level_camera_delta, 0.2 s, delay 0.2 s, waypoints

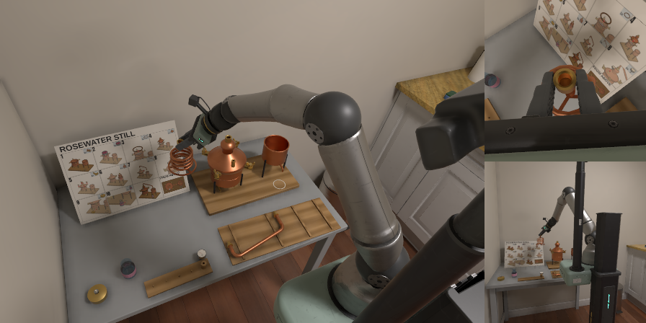R -132 676 747, -70 71 10, 13 -1 99, 24. Base. Camera 1038, 6 70 71, 100 -9 0

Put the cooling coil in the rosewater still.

R549480533500507500477 B500500500
